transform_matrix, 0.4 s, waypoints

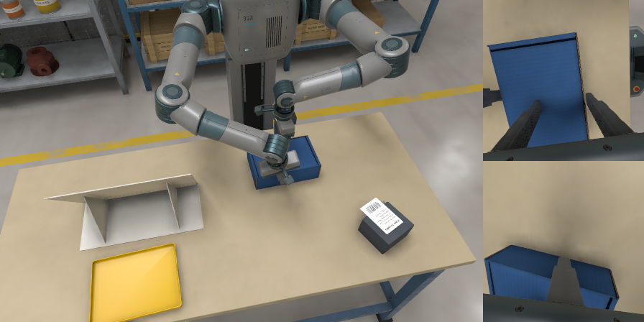R 614 -41 55, -21 20 -96, 0 -98 -21, 0. L 485 -15 89, -2 0 -100, -100 -1 2, 86. Base. Camera 1302 -292 1068, -62 9 -78, 20 98 -4
right matrix: 0.978 0.001 -0.207 0.614 0.044 -0.978 0.204 -0.041 -0.202 -0.208 -0.957 0.055; gripper: 0.000
left matrix: 0.009 -1.000 -0.022 0.485 -1.000 -0.009 0.000 -0.015 0.000 0.022 -1.000 0.089; gripper: 0.086
base: 0.000 0.000 0.000

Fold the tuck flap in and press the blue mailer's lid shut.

right matrix: 0.979 -0.002 -0.204 0.620 0.042 -0.977 0.209 -0.042 -0.199 -0.213 -0.957 0.061
left matrix: 0.008 -1.000 -0.029 0.485 -1.000 -0.008 0.005 -0.015 -0.005 0.029 -1.000 0.114; gripper: 0.045
